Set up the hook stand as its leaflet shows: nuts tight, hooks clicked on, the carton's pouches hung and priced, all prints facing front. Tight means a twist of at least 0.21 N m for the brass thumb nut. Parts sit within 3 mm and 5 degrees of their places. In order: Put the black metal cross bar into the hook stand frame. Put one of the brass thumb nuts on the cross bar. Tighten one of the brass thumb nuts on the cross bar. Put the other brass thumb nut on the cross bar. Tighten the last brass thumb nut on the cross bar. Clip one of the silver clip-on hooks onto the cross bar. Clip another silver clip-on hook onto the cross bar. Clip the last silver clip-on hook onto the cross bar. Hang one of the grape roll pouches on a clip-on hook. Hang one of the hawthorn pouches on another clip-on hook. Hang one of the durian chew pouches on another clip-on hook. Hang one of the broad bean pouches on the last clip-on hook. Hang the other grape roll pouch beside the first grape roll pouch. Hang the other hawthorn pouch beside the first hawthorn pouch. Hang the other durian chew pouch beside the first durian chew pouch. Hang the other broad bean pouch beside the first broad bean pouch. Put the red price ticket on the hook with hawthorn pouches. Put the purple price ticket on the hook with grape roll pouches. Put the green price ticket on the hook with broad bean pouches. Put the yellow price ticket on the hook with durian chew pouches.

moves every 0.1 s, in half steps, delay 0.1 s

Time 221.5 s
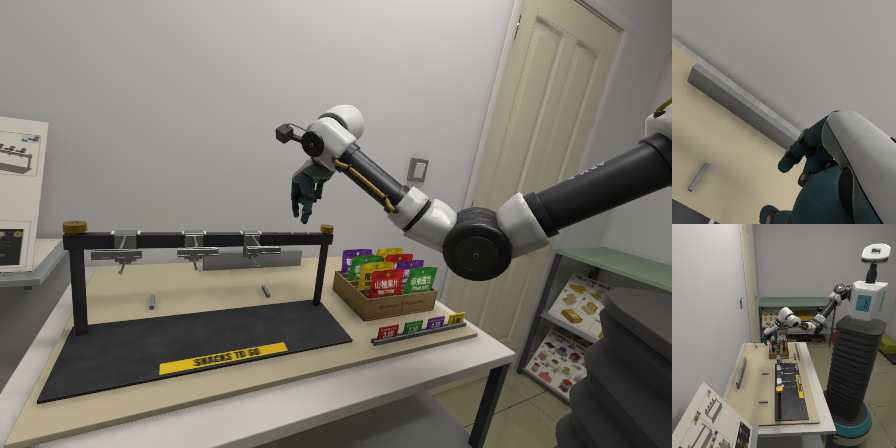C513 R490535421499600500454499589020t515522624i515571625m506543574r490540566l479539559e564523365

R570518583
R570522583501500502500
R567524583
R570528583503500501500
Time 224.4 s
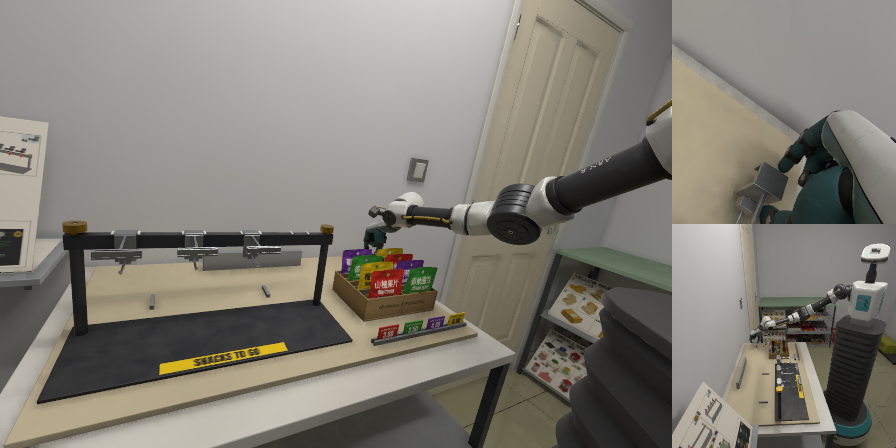C513 R544576491497600505456494590020t515522624i515571625m506543574r490540566l479539559e598514398

hold
Rt500505500i500495500
R501494494t500504500i500495500
Rt500504500i500495500
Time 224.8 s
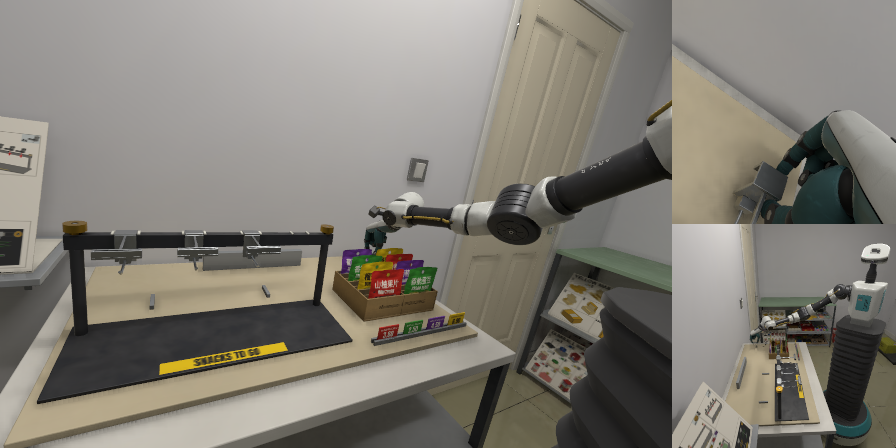C513 R544576491497600505456494590012t515527624i515566626m506543574r490540566l479539559e598514398

Rt500504500i500494500
Rt500505499i501494498
Rt501517495i503483494m500500498r500500498l500501498
Rt503528489i505473488m500500497r500500497l501500497
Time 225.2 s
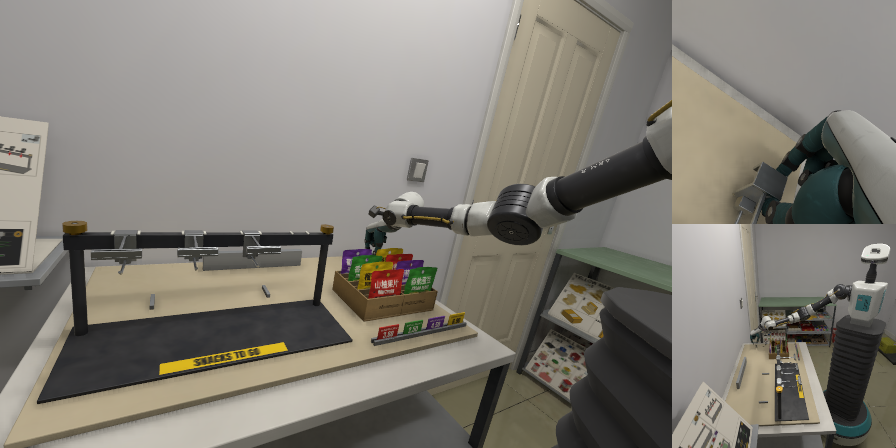C513 R544575491497600505456494590009t515529625i516563626m506543574r490540566l479539559e598514399

Rt503530487i505471487m500500497r500500497l501500497
Rt503531487i505470486m500500497r500500497l501500497
Rt503530488i506470486m500500497r500500497
Rm500500497r500500497l500500498
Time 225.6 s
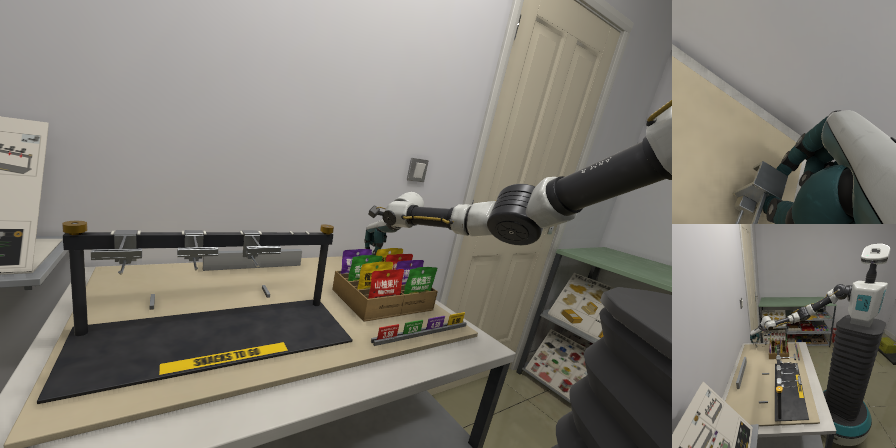C513 R544576491497600505456494590007t515531624i516562625m506543570r490540562l479539555e598514398

Rm500500497r500500497l500500498
hold
Rm500500497r500501498l500501498
hold
Rm500500497r500501498l500501499
R503494493
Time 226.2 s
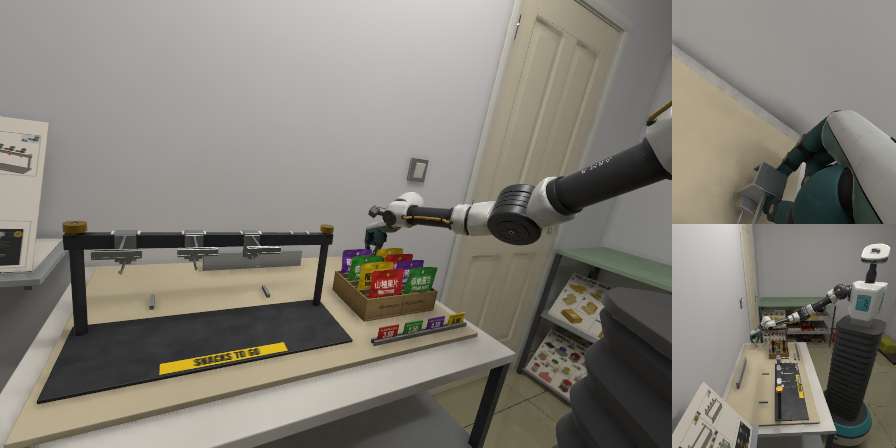C513 R544576491497600505456494590007t515531624i515562625m507544565r490541558l479540552e598514398

hold
Rm500501499r499502499l500501499
hold
hold
R501474494
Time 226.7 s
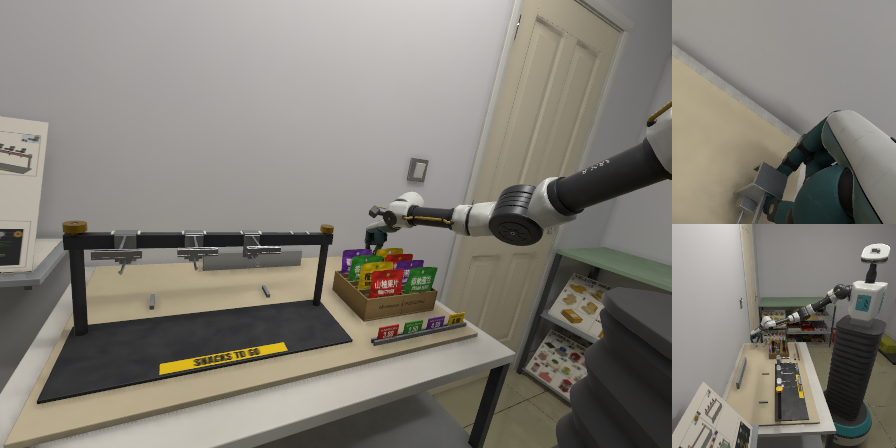C513 R545575491497600505456494590008t515531624i515562625m507544563r490542556l478541551e599514398

R498452494
R491424482499496498500
R482408469498494497500
R473398456495492496500
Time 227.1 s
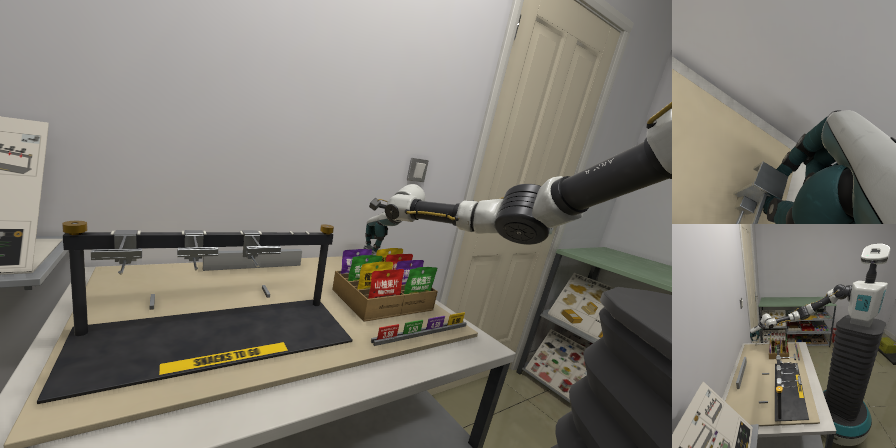C513 R544568490498600505455494589008t515531624i515562625m507545563r490543556l478542551e604513400

R467400447494492494500
R462404439494492494500
R460412433496492493500
R457416425497492495500
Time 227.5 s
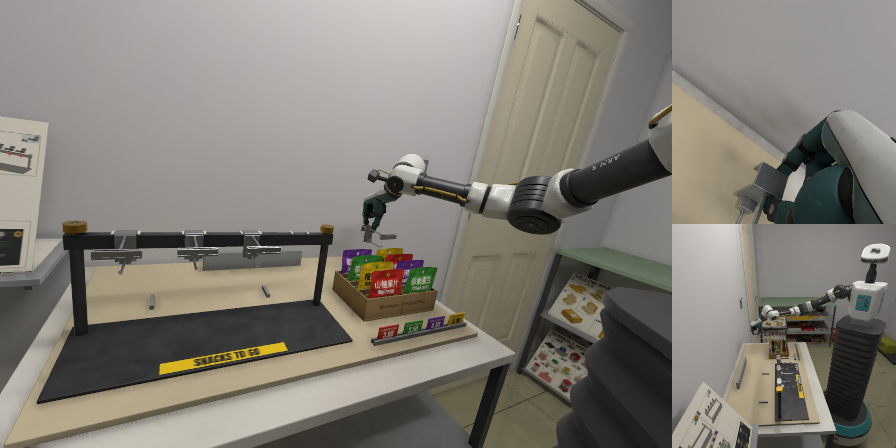C513 R537549480501600502451498587008t515531624i515562625m507545563r490543556l478542551e610508404

R454420420497494495500
R450428415497494495500
R447436410
R448446407498496497500
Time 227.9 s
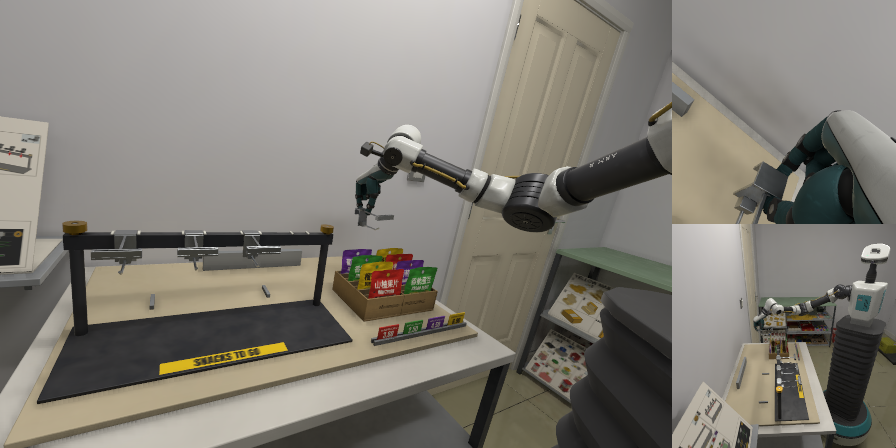C513 R528533465504600501447501585008t515531624i515562625m507545563r490543556l478542551e606508404

R448452405498496497500
R447458403
R446466401499498498500
R444472398
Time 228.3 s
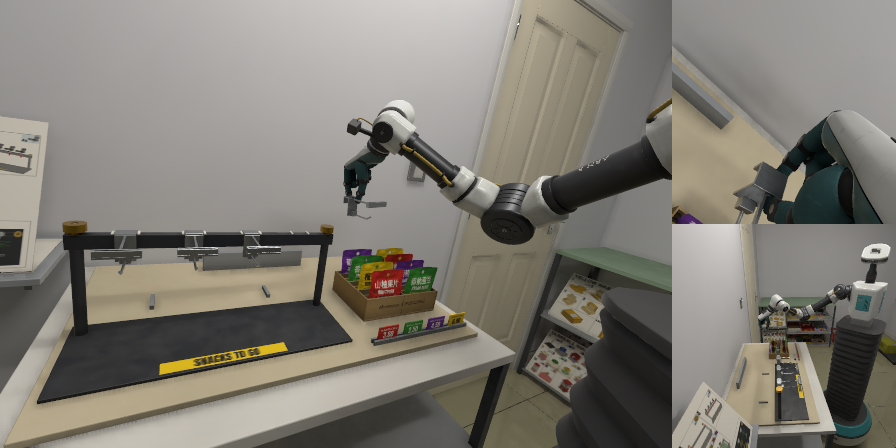C513 R519525449506600501445503583008t515531624i515562625m507545563r490543556l478542551e592515396

R445480397502500499500
R445490397
R447498399501504502500
R448512400502506503500
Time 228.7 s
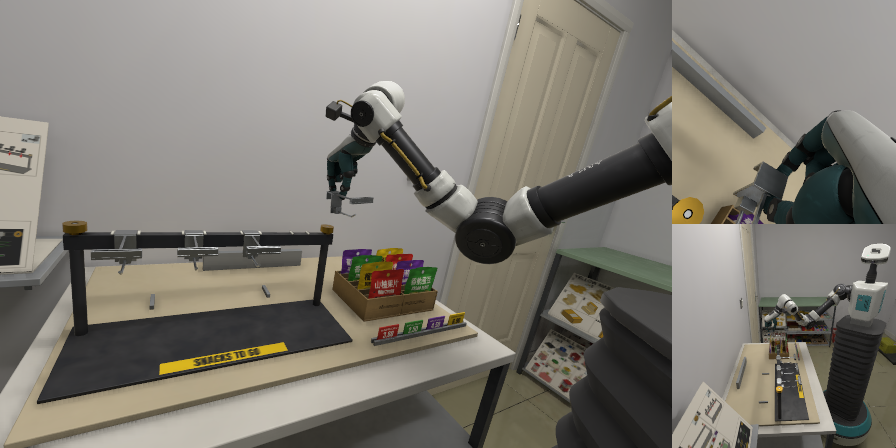C513 R507520426506600501445502583008t515531624i515562625m507545563r490543556l478542551e574521379

R449526406501508504500
R457548425499512506500
R466564446498514508500
R481562475497510507500
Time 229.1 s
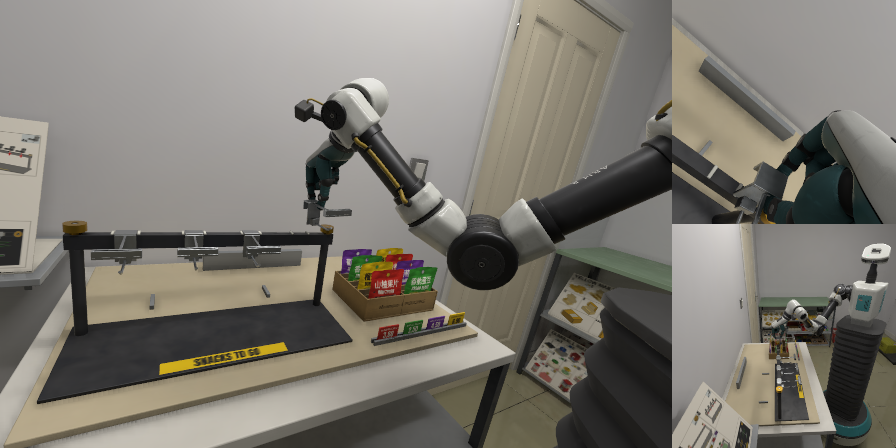C513 R496526408503600501450500586008t515531624i515562625m507545563r490543556l478542551e564526360

R492544496498506504500
R499522503
hold
Rt505530487
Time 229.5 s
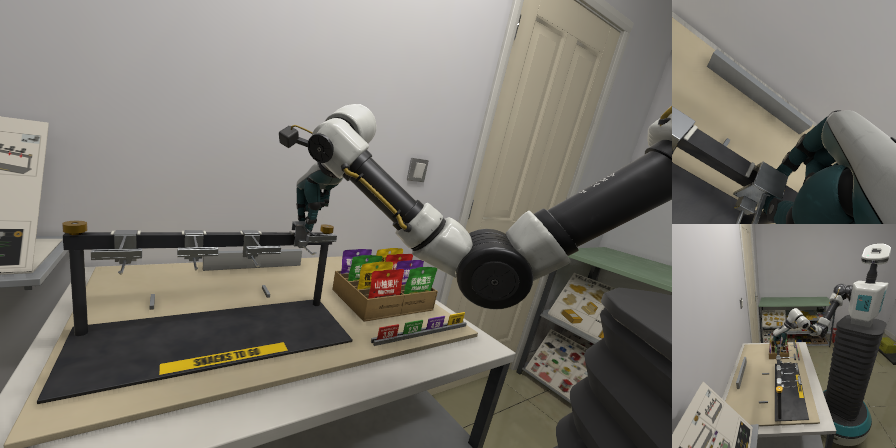C513 R493536405500600500455500589008t515531624i515562625m507545563r490543556l478542551e566530355

hold
hold
R499498506498504501500
R497498514497508502500
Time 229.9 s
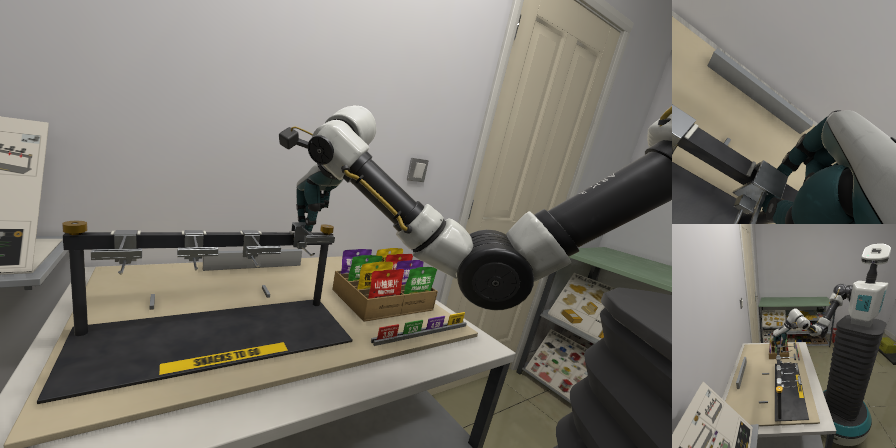C513 R493537405500600500454500589007t516531624i515562625m507545563r490543556l478542551e566530355

R497500514497506502500
R499504506
R500508500
R502514499
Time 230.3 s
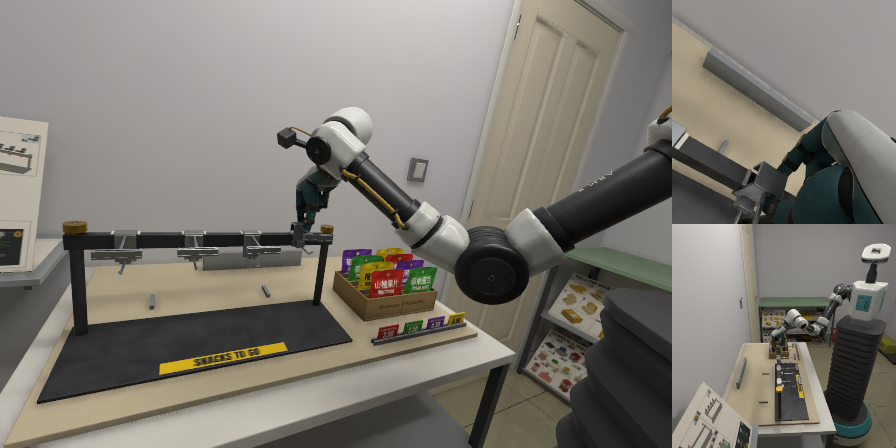C513 R492537407499600498457502590008t515530624i515562625m507545563r490543556l478542551e566529357

R502516499
R502518499
R502514499
R502512499
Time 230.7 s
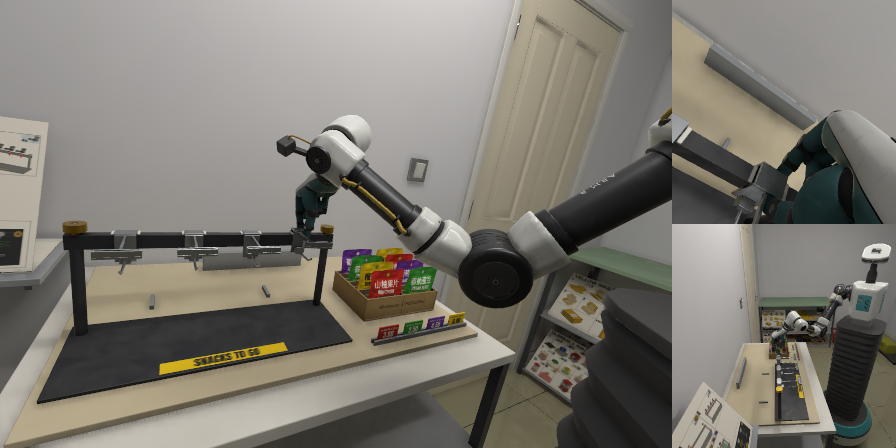C513 R492541407499600498457502590008t515530624i515562625m507545563r490543556l478542551e568530357

R501508497
R501508497
hold
R501504497499498498500
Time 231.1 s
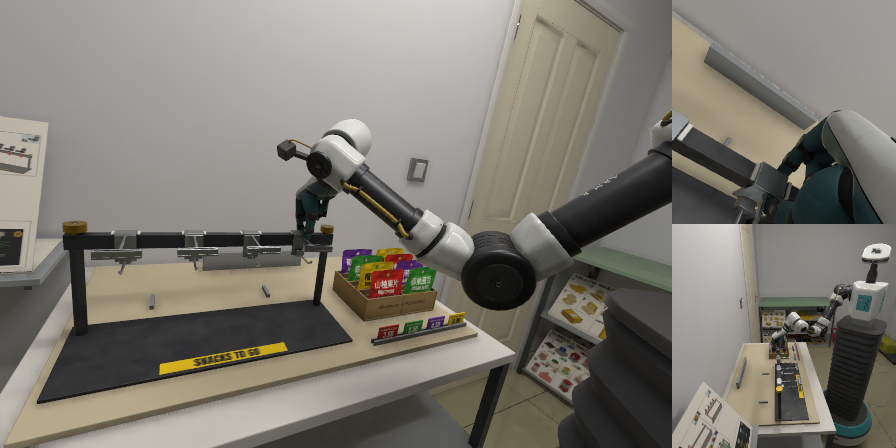C513 R492542407498600498457501591008t515530624i515562625m507545563r490543556l478542551e568531357

R501496497
R501490497500498500500
hold
R501490494
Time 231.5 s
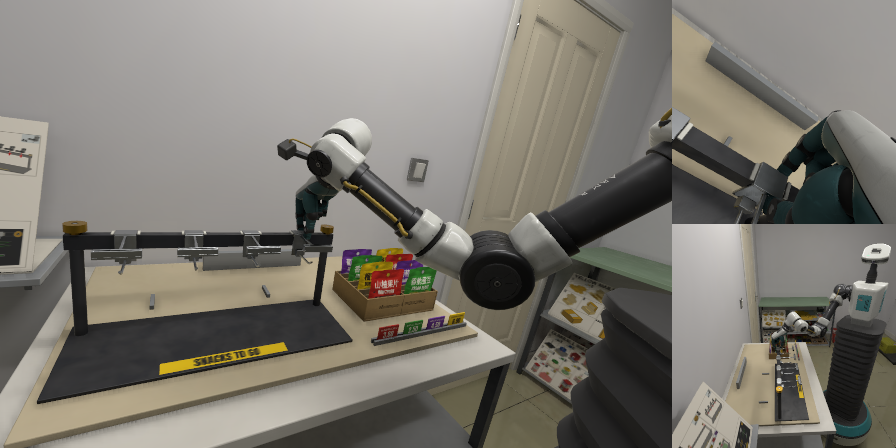C513 R492542408499600498456502590008t515530624i515561625m507545563r490543556l478542551e568530357

hold
hold
R502496496
hold
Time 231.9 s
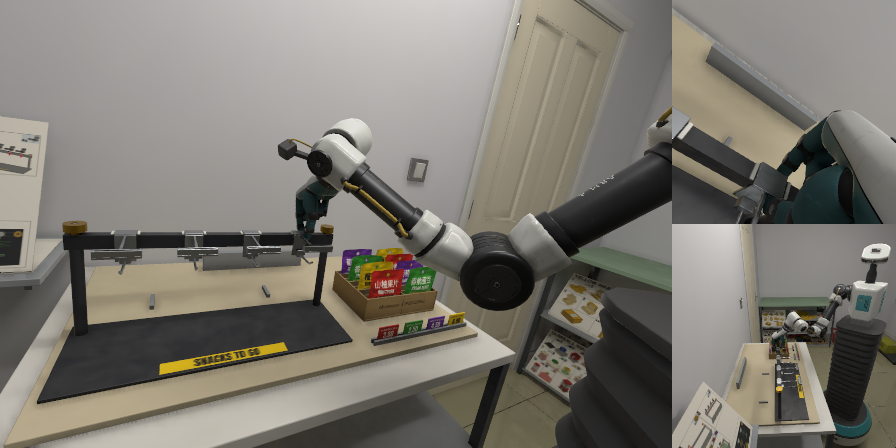C513 R492542407499600498456501590008t515530624i515562625m507545563r490543556l478542551e568531357

hold
hold
hold
hold
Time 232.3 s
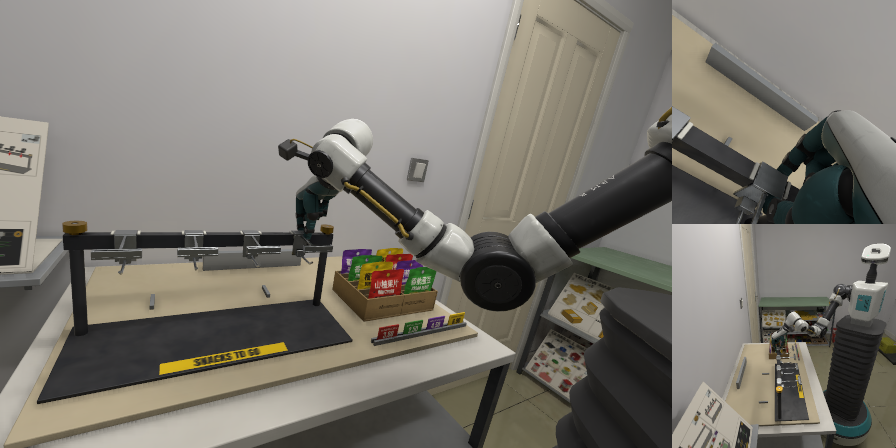C513 R492542407499600498456501590008t515530624i516562625m507545563r490543556l478542551e569531357

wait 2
Rt503529489i505472488
R501494497t501515496i502486496
R499492496t500499500i499500500
Rt500498500i499502500
Rt501496500i500504500
Rt500494500i500506500m500500502r500499502l500499502
Rm500500504r500499504l500499503
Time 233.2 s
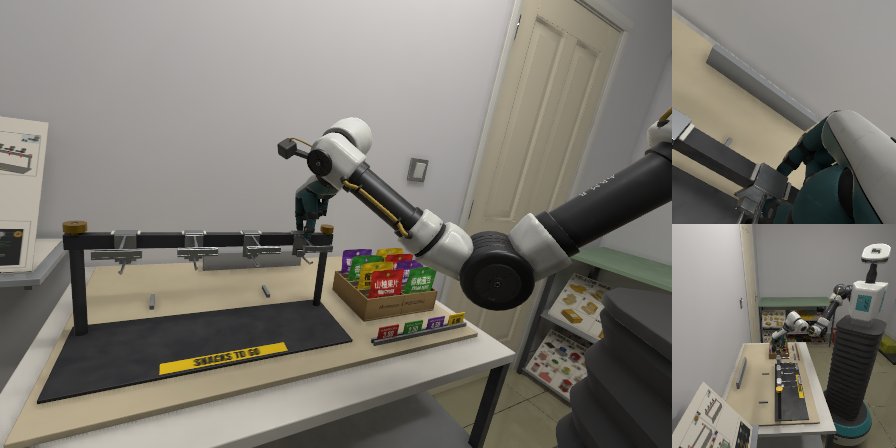C513 R492541407499600498456501590012t515528624i515565626m507545563r490543556l478542551e568531357

Rt501495500m500500506r501497505l501497504
Rt501498500m500500506r500499506l501499505
Rt501500500
Rt500501500r500501503l500500503
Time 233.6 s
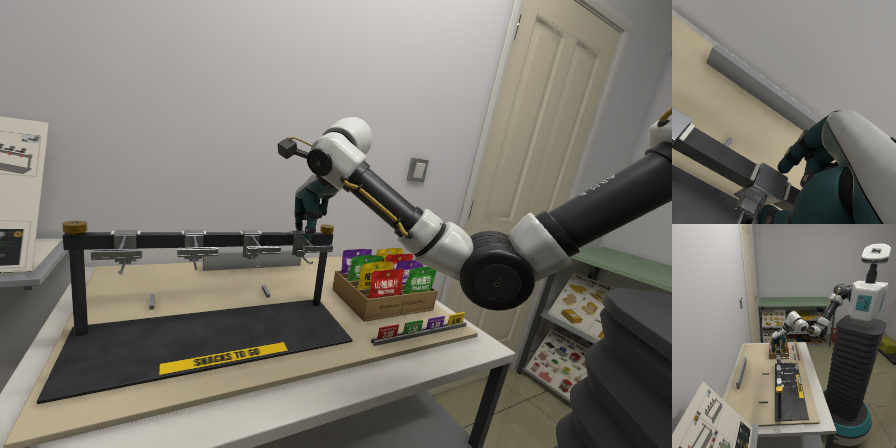C513 R492541407499600498456501590020t515522624i515570626m507544569r490540562l479539555e568531357

Rt500502500m499500502r500500502
Rr500500502l500500502
Rm500500502
Rm500500502
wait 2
Rm500500501
R502498499
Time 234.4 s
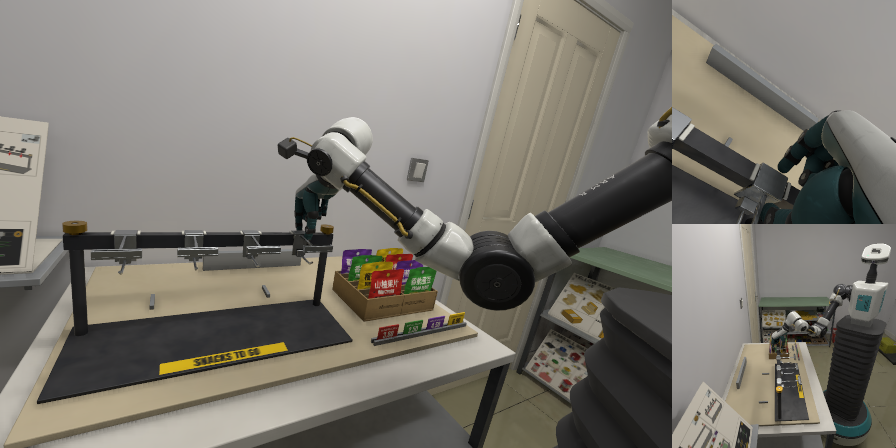C513 R492541407499600498456501590018t515524624i515571626m506544574r490541566l478539560e568531357

hold
R502498499
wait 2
R502480499
R504462502
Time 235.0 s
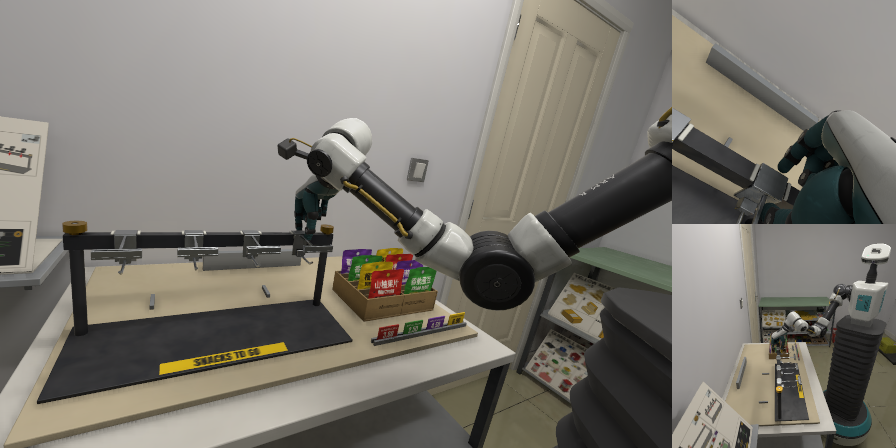C513 R492542407499600498456501590018t515524624i515571626m506544574r490541566l478539560e568531357

R514448522498498501500
R527446544497496502500
R541450569497496502500
R547456581497496502500
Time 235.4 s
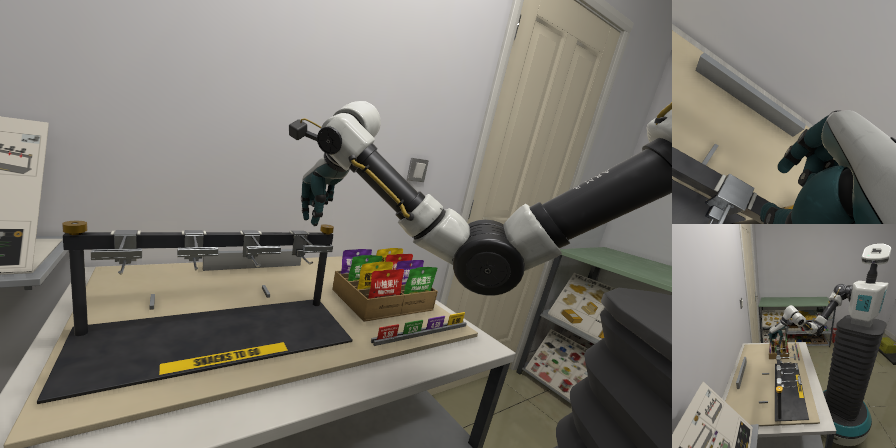C513 R496532414498600497455502589018t515524624i515571626m506544574r490541566l478539560e568528363

R551464586495496503500
R553466587496496505500
R555470586498496504500
R555470586498496504500
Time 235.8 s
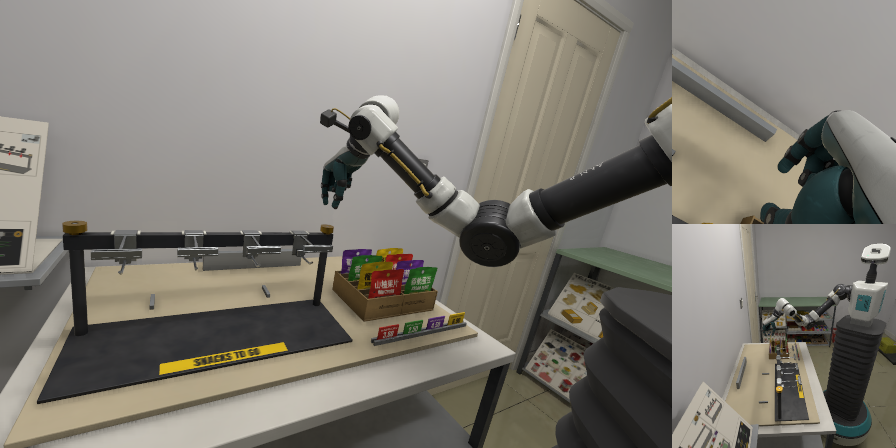C513 R506526432496600494452504588018t515524624i515571626m506544574r490541566l478539560e579522382

R553472580497496502500
R552474574497496502500
R541480554
R528484534499498503500
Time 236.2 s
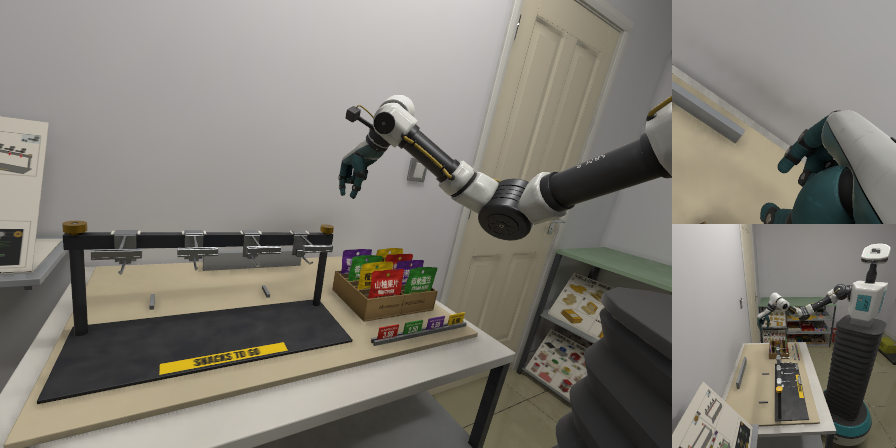C513 R516521448495599491450505586018t515524624i515571626m506544574r490541566l478539560e593512398

R514490514
hold
hold
hold
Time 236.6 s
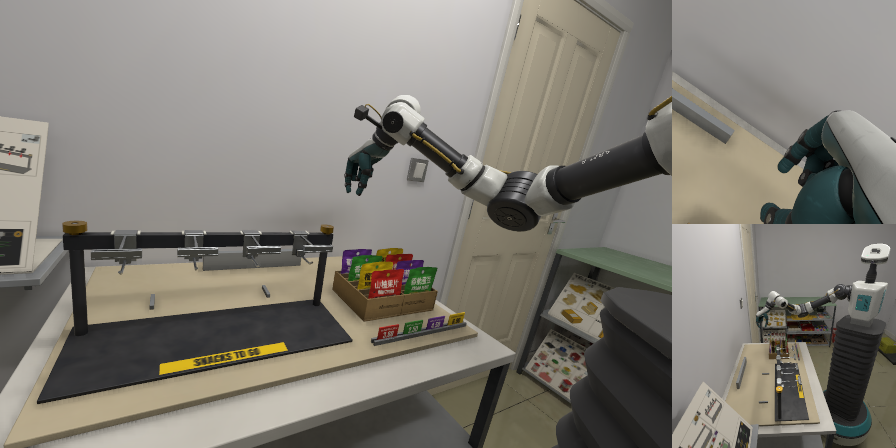C513 R519520452494599491449504586018t515524624i515571626m506544574r490541566l478539560e599508403

hold
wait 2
Rt500496501i500505501m500500504
Rt500485502i500514501m499505523
Rt500474501i503526500m498528544
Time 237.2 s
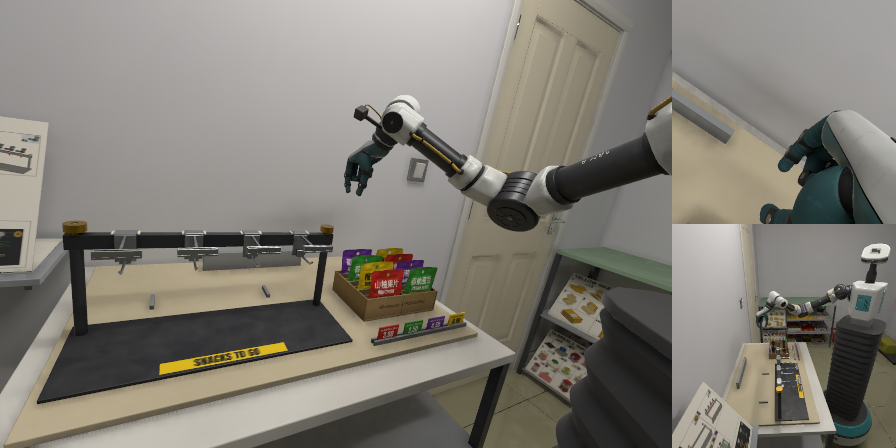C513 R519520452494599491449504586019t515523624i515572626m506544575r490541566l478539560e599508403

Rt500471499i507528498m498551544
Rt500478497i508517498m500556525
Ri506509498m502532505
Rm502515499
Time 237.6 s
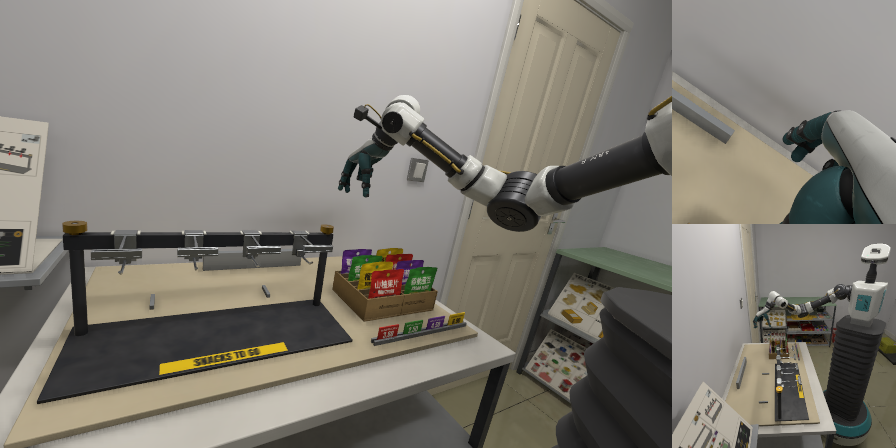C513 R519520452494599491449504586096t515490624i522603625m504598626r490541566l478539560e599508403

hold
Ri500501500
B498507500
B493518500
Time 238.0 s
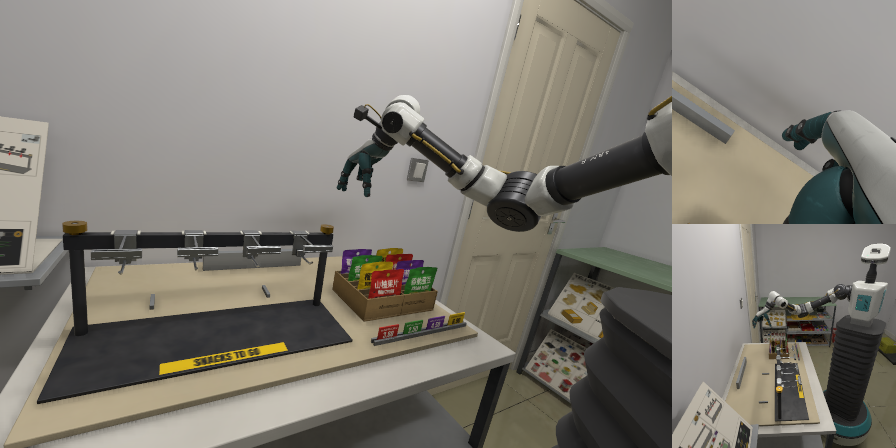C513 R519520452494599491449504586096t515488623i524605624m506606625r490541566l478539560e599508403

B488530500
B485540501
B483547501
B482548501
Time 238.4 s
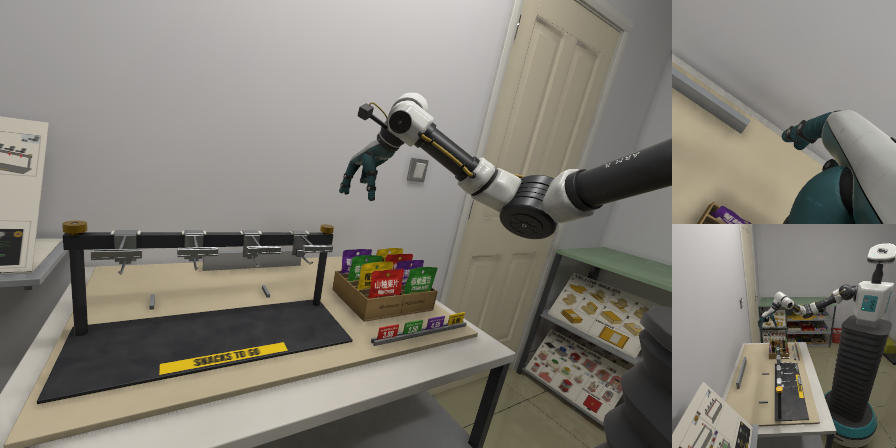C513 R520520441494599491449505586096t515488623i524605625m506606625r490541566l478539560e601508391

B483545500
B486539500
B490529500
B494516501
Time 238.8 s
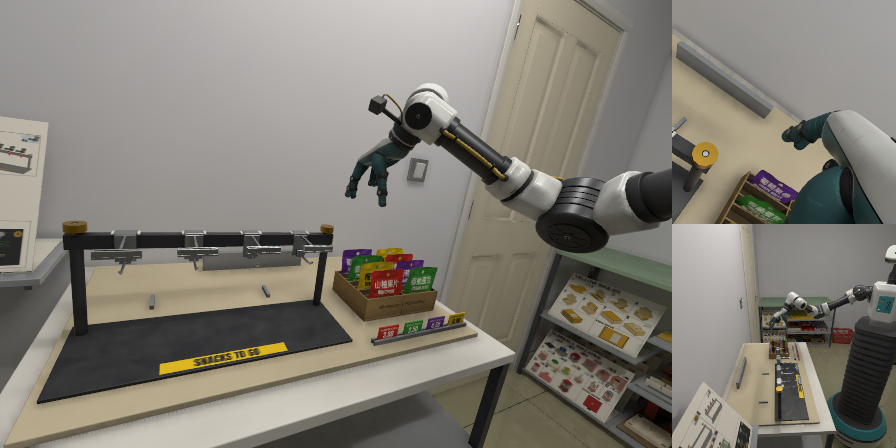C513 R523519417494599491449504586096t515488623i524604625m506606625r490541566l478539560e604508371

hold
hold
hold
hold
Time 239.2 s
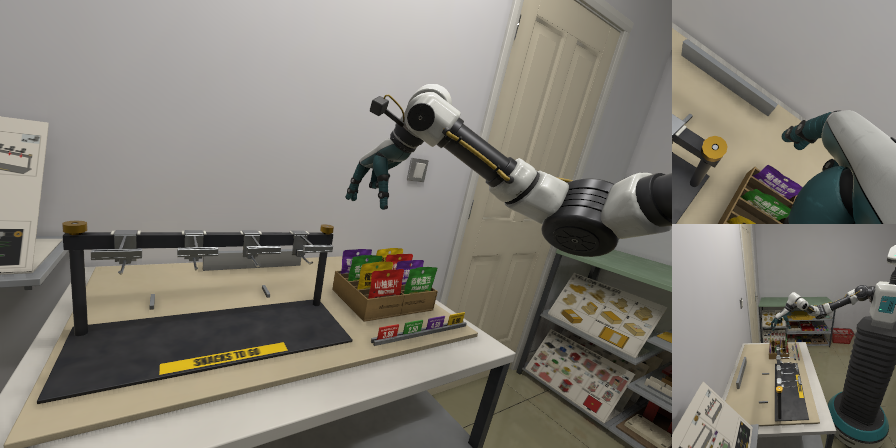C513 R524520416494599491449504586096t515488623i524604625m506606625r490541566l478539560e604507367

hold
hold
hold
hold
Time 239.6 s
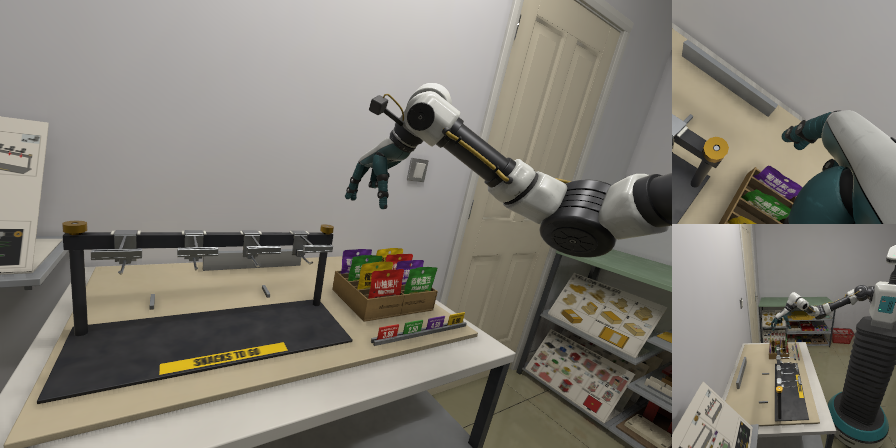C513 R523520415494599491449504586096t515488623i524604625m506606625r490541566l478539560e604508367

hold
hold
hold
R501498494
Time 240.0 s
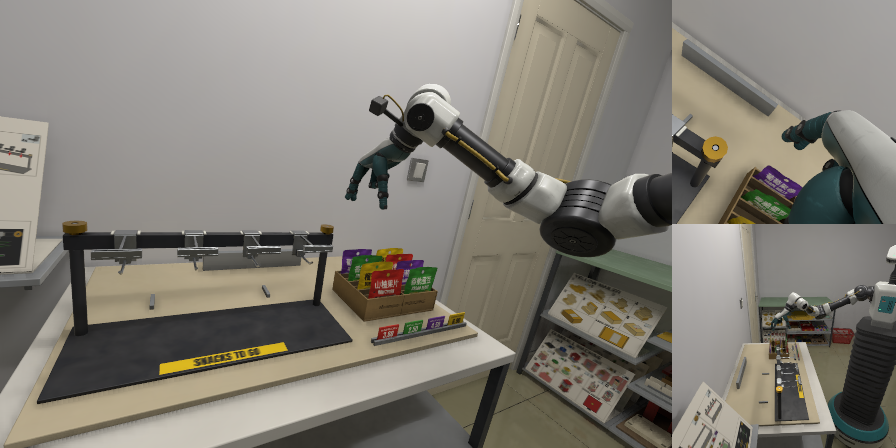C513 R523520416494599491449504586096t515488623i524604625m506606625r490541566l478539560e604508367

R501508494e501510502
R501524497e501526502
R501542497e501542502
R502552499e504548502
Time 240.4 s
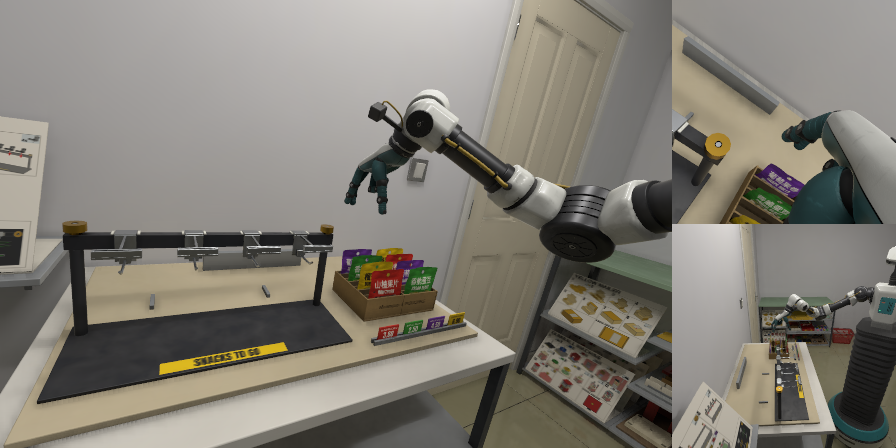C513 R523524415494599491449504586096t515488623i524604625m506606625r490541566l478539560e604510367

R501552497e505548504
R501546497e505544504
R501538497e503540505
R502536499e503538505
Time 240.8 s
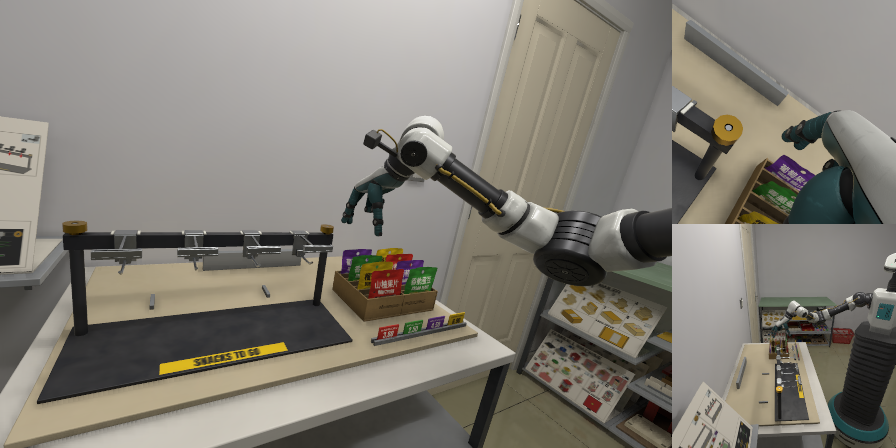C513 R523536415494599491449505586096t515488623i524604625m506606625r490541566l478539560e605520367

R502532499e503536508
R501518497e501528509
hold
R501492497
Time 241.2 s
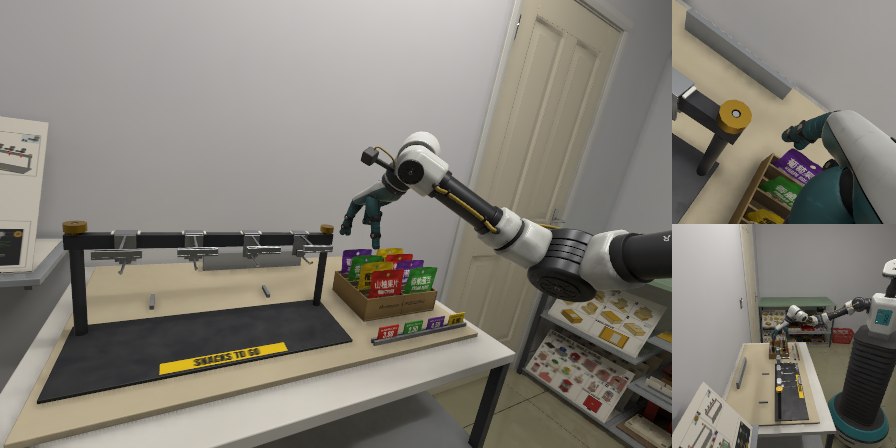C513 R523542416494599491449504586096t515488623i524604625m506606625r490541566l478539560e606528368

hold
hold
hold
hold
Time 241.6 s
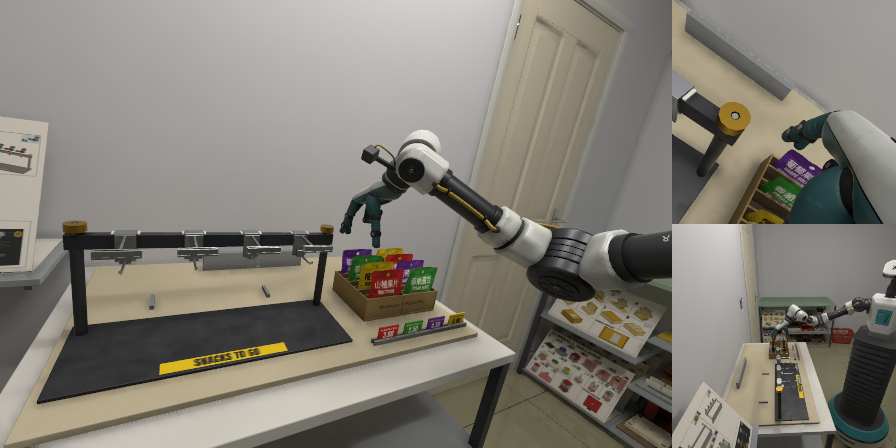C513 R523541416494599491449504586096t515488623i524604625m506606625r490541566l478539560e605528368

hold
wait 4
R505502511501502504500t500512501i500493500m500493500
R510508529498504508500t500516501i500488500m500488500
R520514552498504511500t500514501i500488500m500488500
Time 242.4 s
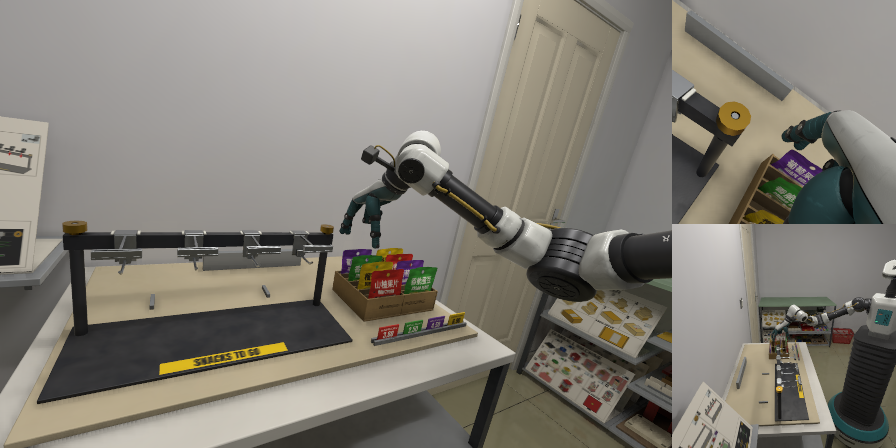C513 R523541416494599491449504586096t515488623i524604625m506606625r490541566l478539560e606528369

R526516567498504511500t500512500i500488500m500488500
R533518581499504513500t500514500i500487500m500488500
R535518585499504513500t500513500i500487500m500488500
R536518579498504511500t500511500i500488500m500488500
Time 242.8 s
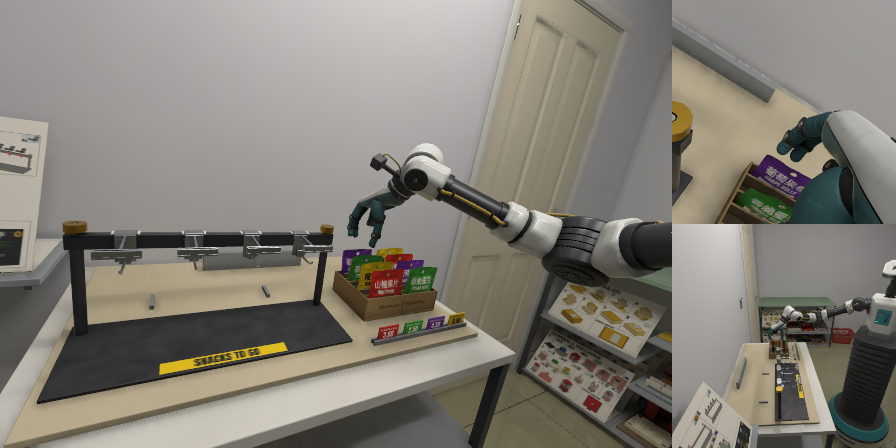C513 R527545430485598490451502587061t515510624i524585625m506587625r490541566l478539560e614521373

R533518571498504508500t500509500i500488500m500488500
R526514550498504508500t500509500i500488500m500488500
R519512533499504506500t500509500i500493500m500488500
R512506514t500503500i500495500m500495500
